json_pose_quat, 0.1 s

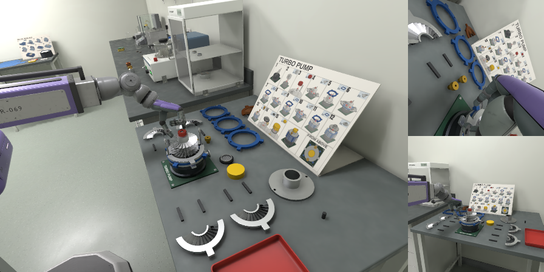R 660 -104 99, -6 -40 -92, 98 -21 2, 17, tips 15 23 122, 15 73 123, 6 36 83, -8 31 78, -18 32 69. Base. Camera 401 -760 516, 41 73 -54, 83 -54 -11
{"arm": {"position": [0.660, -0.104, 0.099], "rotation": [0.139, 0.761, 0.615, -0.152], "gripper": 0.017, "thumb": [0.015, 0.023, 0.122], "index": [0.015, 0.073, 0.123], "middle": [0.006, 0.036, 0.083], "ring": [-0.008, 0.031, 0.078], "little": [-0.018, 0.032, 0.069]}, "base": [0.000, 0.000, 0.000]}

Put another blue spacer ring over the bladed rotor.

{"arm": {"position": [0.695, -0.120, 0.114], "rotation": [0.117, 0.768, 0.615, -0.133], "gripper": 0.033, "thumb": [0.015, 0.011, 0.122], "index": [0.015, 0.085, 0.123], "middle": [0.006, 0.036, 0.084], "little": [-0.017, 0.032, 0.071]}}
